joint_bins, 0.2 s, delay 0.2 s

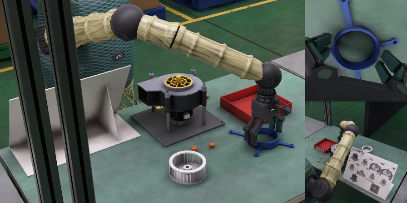R joints 113 0 43 61 -43 -67 43, 918 73 20, 0 0 -100, -5 -100 0, 112. Torso joints 508. Base. Camera 1816 -1129 987, -68 55 -49, 65 76 -4

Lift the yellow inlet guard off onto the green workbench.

139 133 133 136 128 121 131 163 129 128 128 128
